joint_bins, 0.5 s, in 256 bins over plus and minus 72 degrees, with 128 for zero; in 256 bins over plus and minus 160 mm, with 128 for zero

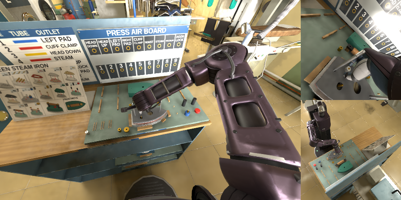R joints 108 18 -123 117 -128 65 -70, 475 11 73, 0 0 -100, 100 7 0, 13, tips 13 21 105, 12 58 106, 6 36 60, -9 34 54, -18 32 49. Torso joints 728. Base. Head -6 47. Camera 131 -10 519, 68 -7 -73, -10 -99 0

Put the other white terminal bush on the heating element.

132 129 130 129 134 128 125 42 128 128 128 128 128 128 128 129 128 128 128 129 128 128 129 128 128 128 128 128 128
